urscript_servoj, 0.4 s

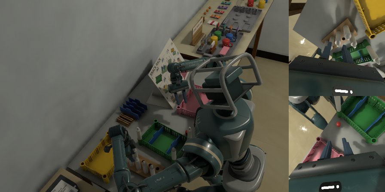R joints 73 58 -65 116 -62 98 -76, 320 -179 166, -40 35 -85, 66 75 -1, 34. L joints 96 62 -90 111 -73 95 -93, 384 256 154, -18 -12 -98, 59 -81 -1, 34. Torso joints 265. Base. Camera -150 789 1291, 43 -57 -70, -85 -52 -10
servoj([1.2656, 1.0112, -1.1270, 2.0330, -1.0741, 1.7082, -1.3338]) # right
rq_move(177) # right
servoj([1.6688, 1.0880, -1.5688, 1.9458, -1.2816, 1.6595, -1.6301]) # left
rq_move(177) # left
set_torso([0.265])
set_base([0.000, 0.000, 0.0000])

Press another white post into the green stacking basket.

servoj([1.2257, 1.1914, -1.0840, 1.9843, -1.0633, 1.7372, -1.4437]) # right
servoj([1.6545, 1.0828, -1.5665, 1.9966, -1.2908, 1.6614, -1.6892]) # left
